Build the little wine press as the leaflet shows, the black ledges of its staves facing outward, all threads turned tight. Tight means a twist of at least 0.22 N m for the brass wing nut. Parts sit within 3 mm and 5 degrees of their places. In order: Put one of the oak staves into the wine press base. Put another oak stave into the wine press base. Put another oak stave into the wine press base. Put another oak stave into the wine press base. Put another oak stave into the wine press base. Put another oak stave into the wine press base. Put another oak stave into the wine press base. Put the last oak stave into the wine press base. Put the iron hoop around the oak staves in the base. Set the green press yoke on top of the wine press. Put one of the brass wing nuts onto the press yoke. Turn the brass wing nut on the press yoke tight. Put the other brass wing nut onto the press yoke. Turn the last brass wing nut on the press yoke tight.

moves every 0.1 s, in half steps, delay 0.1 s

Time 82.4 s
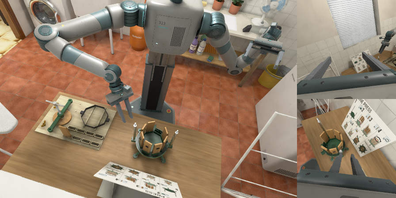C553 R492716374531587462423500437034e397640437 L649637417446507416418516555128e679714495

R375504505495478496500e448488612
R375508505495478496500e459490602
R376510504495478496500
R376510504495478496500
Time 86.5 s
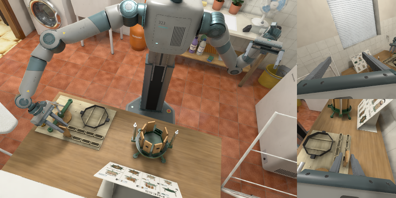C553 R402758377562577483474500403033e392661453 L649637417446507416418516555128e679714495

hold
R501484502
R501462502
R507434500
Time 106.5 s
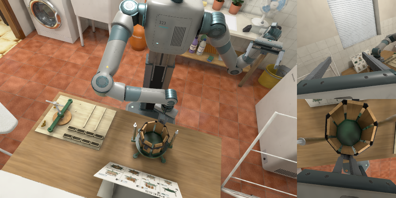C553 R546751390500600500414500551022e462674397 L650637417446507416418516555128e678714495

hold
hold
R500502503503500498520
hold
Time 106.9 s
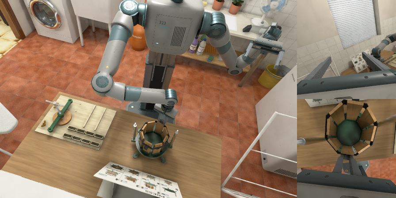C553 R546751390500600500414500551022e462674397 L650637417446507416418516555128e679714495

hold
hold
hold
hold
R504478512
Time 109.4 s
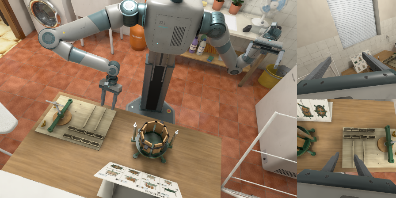C553 R458748414486592464408501538062e390656455 L649637417446507416418516555128e679714495

R447506509
R478504504497498502500
R486502501
R487502502498500501500
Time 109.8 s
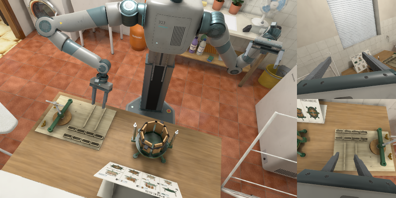C553 R445750416485590460407500536062e385652469 L649637417446507416418516555128e679714495

R485502503e495502524
R486502505497500500500e496504525
R485502503e496504528
R485502503e496504528
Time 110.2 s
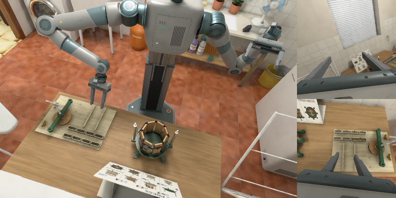C553 R443751416484590459407500536062e384652473 L649637417446507416418516555128e679714495

R490502503497498500500e499514533
R492502503e498520538
R488502504e501522542
R481500504497500502500e498518544
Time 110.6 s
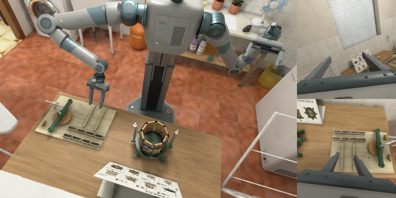C553 R441751416485589458407501536062e383653479 L649637417446507416418516555128e679714495

R481500504e498516544
R485502503e501520539
R487502502e500518540
R484502502498500501500e501516539
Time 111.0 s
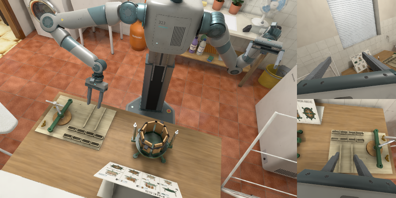C553 R438752417484589457406501535062e383657486 L649637417446507416418516555128e679714495

R482500503497498502500e501512539
R482500503496498501500e504514542
R481502504496498501500e506518548
R478502504496500501500e507518547
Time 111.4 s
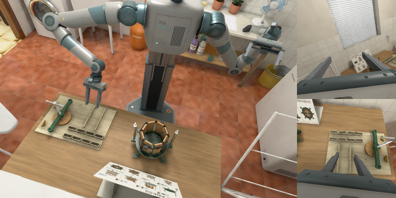C553 R435752417484588456406500535062e383659493 L649637417446507416418516555128e679714495

R478502504e508518544
R478502504497500502500e508518541
R478502504e506516542
R478504504497500502500e506516542
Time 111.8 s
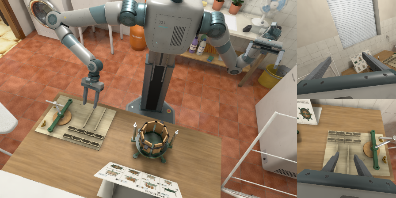C553 R431753417484587454406501534062e384662501 L649637417446507416418516555128e679714495

R478504504497500502500e507514540
R478502504e507512537
R478502504496498501500e508506534
R478502504e507502530
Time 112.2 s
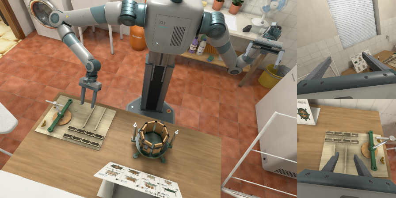C553 R427754417483587453406500534062e386665508 L649637417446507416418516555128e679714495

R478504504e507504530
R459510505494500502500e513510548
R433516507491498504500e518510569
R410522509489496505500e527516584
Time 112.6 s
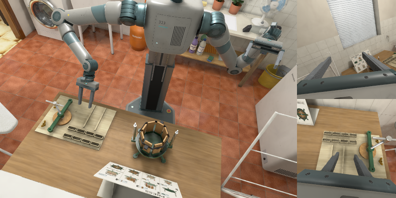C553 R422755418484585451406501533062e387665514 L649637417446507416418516555128e679714495

R390526509486496505500e539528593
R379532507485496506500e547542592
R372540502483496507500e550554575
R378544496483494507500e546560548
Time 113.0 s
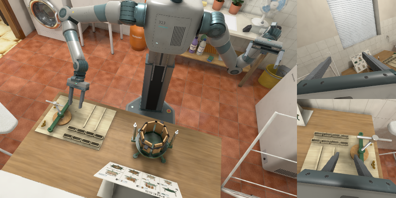C553 R404760419483581444405501531062e393669530 L649637417446507416418516555128e679714495

R401548486486496505500e539564523
R427542479488496504500e531562502
R463528483
R486512491
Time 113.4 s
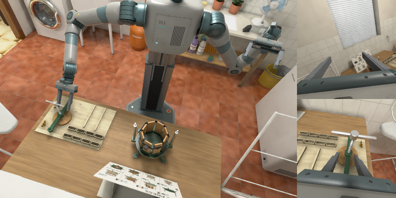C553 R387767418482576437404501528062e399679535 L649637417446507416418516555128e679714495

hold
hold
hold
hold
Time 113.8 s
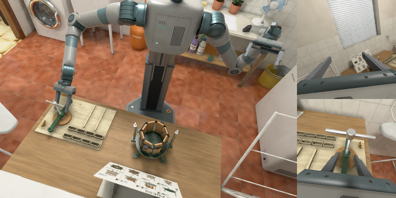C553 R383770416482574435404500527062e400682535 L649637417446507416418516555128e679714495

hold
R502500499
R506500498
hold
hold
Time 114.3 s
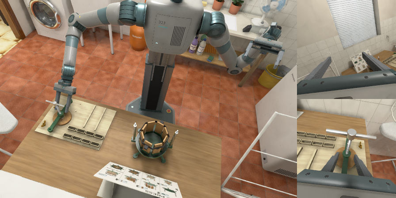C553 R384770415482574435404500527062e401682535 L649637417446507416418516555128e679714495

hold
R495516486e513530491
R489534471500502500500
R486546463
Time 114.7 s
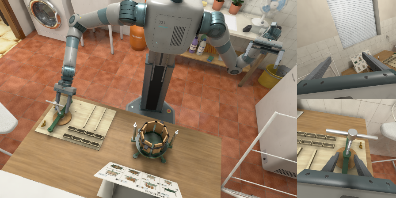C553 R383772414482574435404500527062e401684534 L649637417446507416418516555128e679714495

R487542465501502502500
R492528479
hold
hold
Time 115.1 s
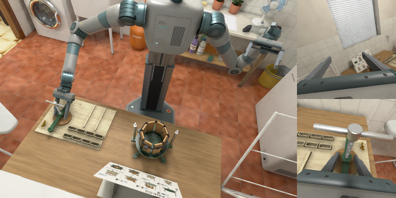C553 R381779408481574436404500528062e403692528 L649637417446507416418516555128e679714495

hold
R500498500498500501460
R500498500500500500460
R500498500500500500460
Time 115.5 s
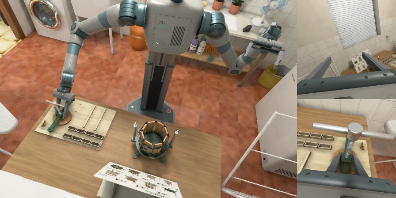C553 R381779408481574436404500528037e404692527 L649637417446507416418516555128e679714495

R500498500500500500490
R500494500500500500490
R500476500500500500490
R503454500
R514422492498492501500
R533402488498484501500e457424502
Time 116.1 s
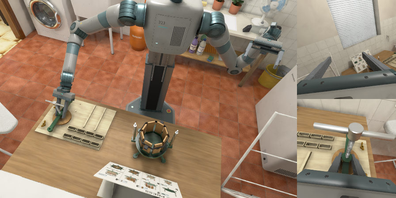C553 R381777408481575436404500528038e403691528 L649637417446507416418516555128e679714495

R559396479498474501500e450414490
R581400468497468500500e451416477
R598408461497466500500e456426468
R605414457497464500500e460432455
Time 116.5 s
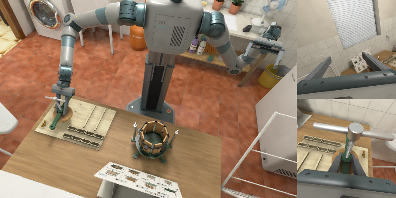C553 R389761405490575435401500516038e395677527 L649637417446507416418516555128e679714495

R610418457498464501500e462436448
R612422457498464501500e463436440
R614426459497464500500e468440429
R615428460499464498500e470440425
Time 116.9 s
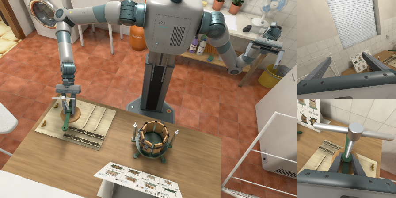C553 R408748397504575434400499494038e388665519 L649637417446507416418516555128e679714495

R606434462497468500500e476446423
R595440467497470500500e482454429
R588446470497472500500e493486446
R588446470497472500500e504530462
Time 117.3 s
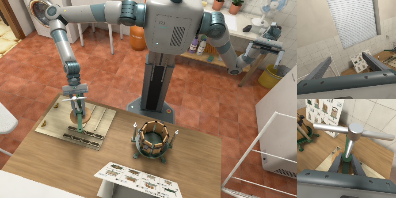C553 R427737390517575436403500474038e383656506 L649637417446507416418516555128e679714495

R592446470497472500500e516570468
R601444468497470500500e530606466
R610442464499468498500e538618447
R617440464499466498500
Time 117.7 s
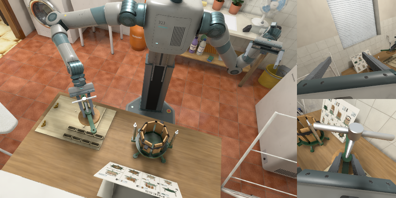C553 R442729384528575440410500457038e385666499 L649637417446507416418516555128e679714495

R620440461496464498500
R620442464496464498500
R620444464497466500500
R620446467497466500500
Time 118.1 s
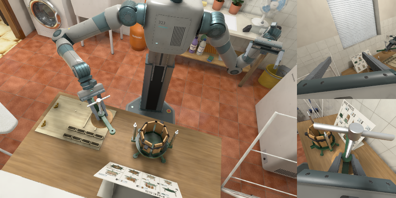C553 R464721377541575448421500439038e392682484 L649637417446507416418516555128e679714495

R620448467499466498500
R621450468498466497500
R622452470499466498500
R624458473499466498500
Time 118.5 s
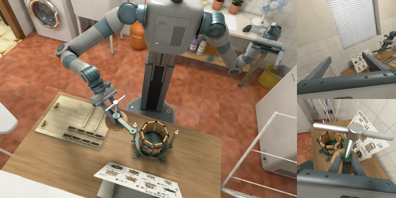C553 R485713371551575458436500423038e402690462 L649637417446507416418516555128e679714495

R624462476499466498500
R626468479499464498500
R626474482497466500500
R626486489497466500500
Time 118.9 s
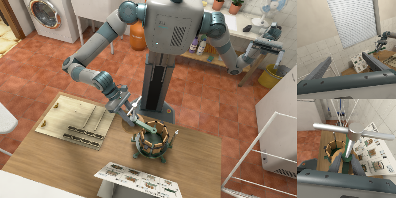C553 R505708366558575469452501412038e415693441 L649637417446507416418516555128e679714495

R625502498499466498500
R609528517499466498500
R589556534499466498500
R554572537499476498500
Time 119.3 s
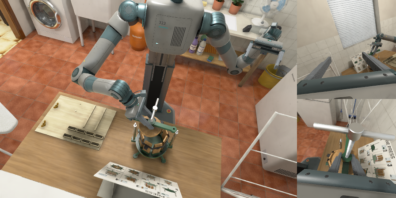C553 R530708364564575483475500403038e431696426 L650637417446507416418516555128e679714495

R523572525500486497500
R501550512
R495524506
hold
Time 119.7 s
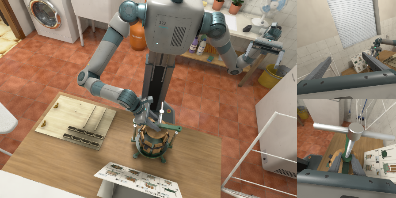C553 R538722368566575491486500401038e435702429 L650637417446507416418516555128e679714495

hold
hold
hold
hold
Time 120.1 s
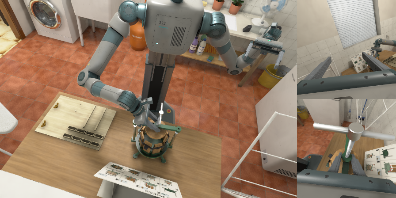C553 R538723369566575491486500401038e435702429 L650637417446507416418516555128e678714495

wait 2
R494492505
hold
R495492506
R496492505
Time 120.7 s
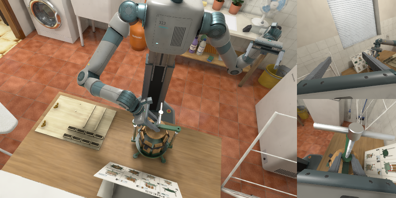C553 R537723369566575491486500401038e435702429 L650637417446507416418516555128e678714495

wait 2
R500498503499500498500
R501506502e508512507
R501512504
R500512503
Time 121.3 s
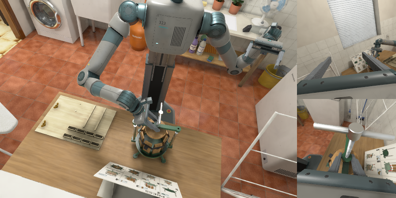C553 R538724369566574491486500401038e435703430 L650637417446507416418516555128e678714495

R497514502
R497518502
R497520502
R497518502
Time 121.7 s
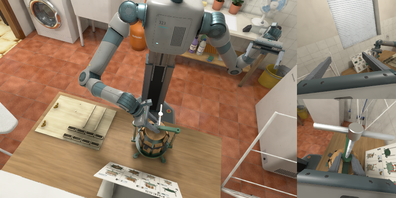C553 R538728369566574491486500401038e436705432 L650637417446507416418516555128e678714495

R497510502
hold
hold
hold
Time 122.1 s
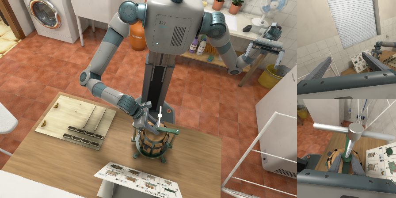C553 R538731369566574491486500401038e436706433 L650637417446507416418516555128e678714495

R498498504500500500520
hold
hold
R498502504500500500500
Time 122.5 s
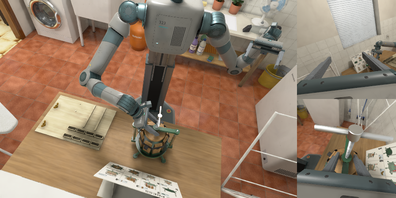C553 R538730369566574491486500401058e436706433 L650637417446507416418516555128e678714495

R490492503
R476476505
R456456508498502501500
R438444511500508503500
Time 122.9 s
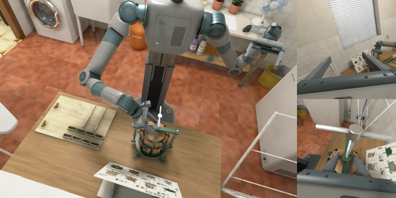C553 R537729369566574491486500401058e435705433 L650637417446507416418516555128e678714495

R418440510500516507500
R396446514503524510500
R377458516504528512500
R369472517505530514500
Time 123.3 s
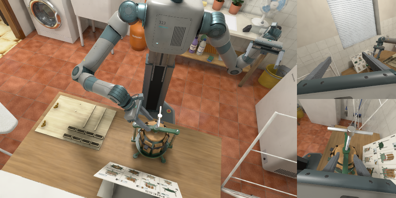C553 R523720371562577485478499403058e425699436 L650637417446507416418516555128e678714495

R364484518505532514476
R363494519507532512500
R363502519507532512500
R363508519507532512500
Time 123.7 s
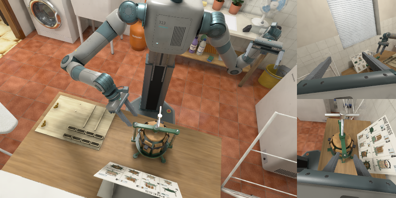C553 R499716373552582476459499409058e409691447 L649637417446507416418516555128e678714495

R363512519508532514500
R364516521509532513500
R364520521509532513500
R364524521509532513500
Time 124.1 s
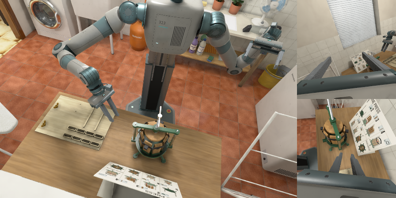C553 R477718376542586471444500417034e397682461 L649637417446507416418516555128e678714495

R364526521508532511500
R365528522510532510500
R366530524510532510500
R368534523513532511500
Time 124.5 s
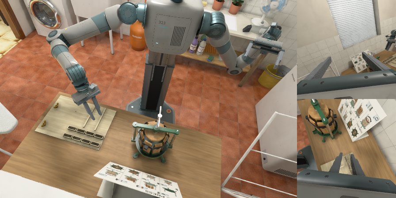C553 R450723380529591469427500432034e389672474 L649637417446507416418516555128e678714495

R368536523513532511500
R371538523512532509500
R371542523513534508500
R373544524513534508500
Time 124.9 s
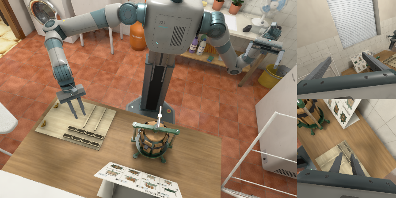C553 R426730384517594472415500448034e385663482 L649637417446507416418516555128e678714495

R373548524513532508500
R376550524513532508500
R376554524514532505500
R379556524514532505500
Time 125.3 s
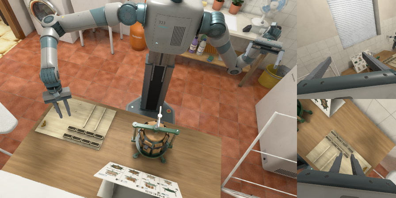C553 R403739388509597477406501466034e384660486 L649637417446507416418516555128e678714495

R382560525514532505500
R386564524514532505500
R389570522515534504500
R392578522515532504500
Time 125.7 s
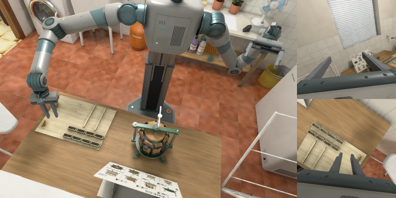C553 R381750392503599485401501486034e385663484 L649637417446507416418516555128e678714495

R401586521514532502500
R413594520514532502500
R433596517513530501500
R458590511513526501500
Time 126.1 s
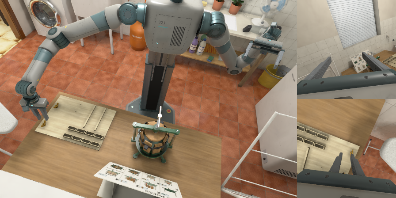C553 R365763395501600493400501504034e389674477 L649637417446507416418516555128e679714495

R479568505508518501500
R494536502
hold
hold
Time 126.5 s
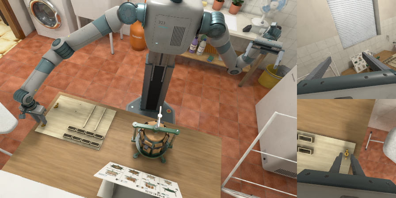C553 R357779397501600500402501519034e395682467 L649637417446507416418516555128e679714495

hold
hold
hold
hold
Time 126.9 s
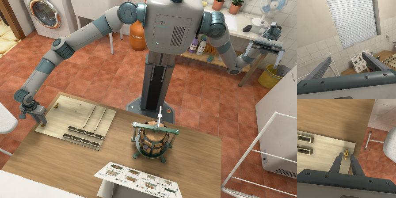C553 R357779397500600500402500519034e395682467 L649637417446507416418516555128e678714495

R503498498
hold
R504498499
hold
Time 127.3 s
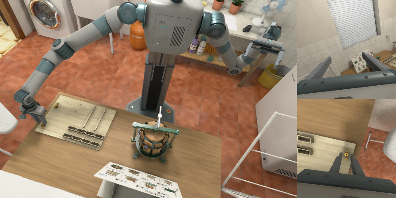C553 R357779396500600500402500519034e396682467 L649637417446507416418516555128e678714495

hold
hold
R500512503
R499526506501498502500
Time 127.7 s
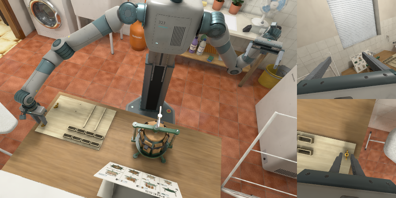C553 R357779396500600500402500519034e396682467 L649637417446507416418516555128e678714495

R499538506
R500536503
R500524503
hold
